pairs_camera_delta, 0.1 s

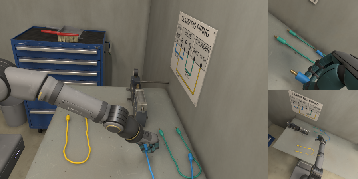R 47 213 706, -3 75 66, 100 -3 8, 6, tips 11 27 105, 20 47 106, 5 44 106. Base. Camera 571, 9 -87 -48

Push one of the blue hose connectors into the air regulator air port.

position x=-63 y=-8 z=-16 rotation rx=+0.1 ry=-0.4 rz=+0.7 grip=-6 thumb thumb_x=+3 thumb_y=+16 thumb_z=-5 index index_x=-2 index_y=-9 index_z=-3 middle middle_x=-1 middle_y=-7 middle_z=-4 | base forward=+0 left=+0 turn_left=+0.0
